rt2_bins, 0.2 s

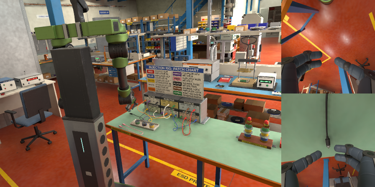R 557 -35 46, 9 26 -96, -93 36 0, 27, tips 0 -23 130, 12 22 130, -12 22 130. L 372 319 135, 25 11 -96, -42 91 0, 27, tips 0 23 129, 12 -21 131, -12 -21 131. Base. Camera -1069 -805 838, 88 35 -33, 34 -94 -9

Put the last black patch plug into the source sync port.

0 128 127 126 128 128 128 200 128 128 128 128 128 128 128 128 128 128 128 128 128 128 128 201 128 128 128 128 128 128 128 128 128 128 128 128
